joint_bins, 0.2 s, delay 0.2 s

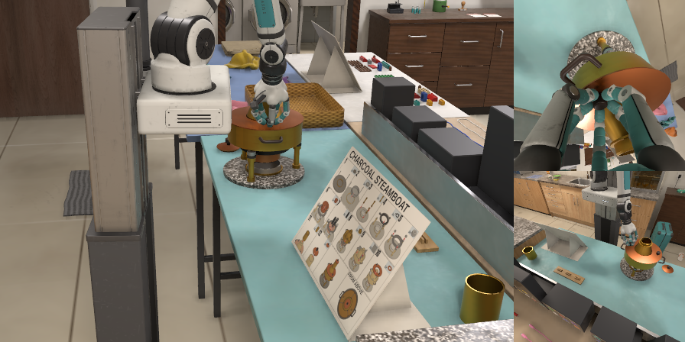R joints -56 34 125 72 12 -107, 292 431 217, 0 35 -94, -5 94 35, 23, tips 0 -16 145, 17 -3 146, 11 17 148, -13 18 148, -18 -4 146. Torso joints 860. Base. Camera 136 -1436 847, 6 92 -39, 100 -6 2

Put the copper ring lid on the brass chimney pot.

128 128 128 128 128 128 72 128 120 129 134 125 128 132 132 128 125 132 128 123 125 128 128 128 128 128
